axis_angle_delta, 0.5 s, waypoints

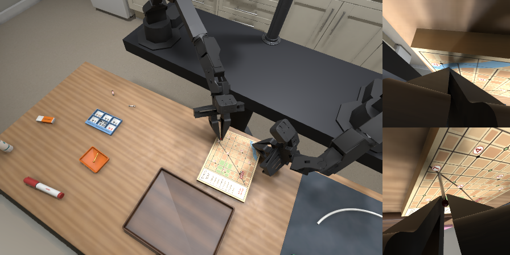R 416 59 52, 51 48 -72, -68 73 0, 4. L 370 161 30, -18 -75 -63, 98 -22 -1, 0. Camera 704 138 610, -42 -27 -87, -54 84 -1

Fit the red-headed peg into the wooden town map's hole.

right position: 0.0 0.0 -0.6; rotation: 0.75 -0.54 -0.37 0.1; gripper: 0.0
left position: 0.0 0.0 0.0; rotation: 0.45 -0.55 -0.70 0.5
